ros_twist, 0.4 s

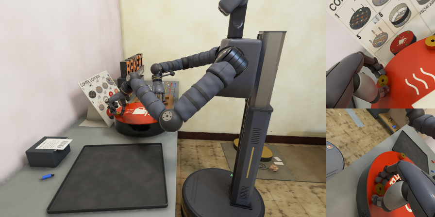R 426 -12 100, 0 1 -100, -41 91 1, 29, tips 16 25 124, 24 69 125, 6 69 125, -10 40 63, -22 40 56. L 615 184 101, 2 -1 -100, -100 -2 -2, 25, tips 15 -26 124, 24 -66 125, 6 -66 124, -10 -42 56, -22 -42 51. Base. Camera 134 1036 504, 24 -90 -37, -97 -26 0

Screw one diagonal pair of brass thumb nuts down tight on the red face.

right_twist: {linear: {x: -0.001, y: -0.001, z: 0.000}, angular: {x: 0.01, y: 0.01, z: 1.57}}
right_gripper: {position: 0.019}
right_thumb: {thumb_x: -0.004, thumb_y: 0.009, thumb_z: 0.001}
right_index: {index_x: -0.002, index_y: -0.013, index_z: 0.000}
right_middle: {middle_x: -0.001, middle_y: -0.013, middle_z: 0.000}
right_ring: {ring_x: 0.000, ring_y: 0.001, ring_z: 0.004}
right_little: {little_x: 0.001, little_y: -0.003, little_z: 0.009}
left_twist: {linear: {x: -0.002, y: 0.002, z: 0.001}, angular: {x: 0.00, y: -0.01, z: 1.54}}
left_gripper: {position: 0.023}
left_thumb: {thumb_x: -0.002, thumb_y: 0.004, thumb_z: 0.003}
left_index: {index_x: 0.000, index_y: 0.006, index_z: 0.003}
left_middle: {middle_x: 0.000, middle_y: 0.007, middle_z: 0.003}
left_ring: {ring_x: 0.001, ring_y: 0.004, ring_z: 0.024}
left_little: {little_x: 0.002, little_y: 0.005, little_z: 0.020}
cmd_vel: {linear: {x: 0.000, y: 0.000}, angular: {z: 0.000}}
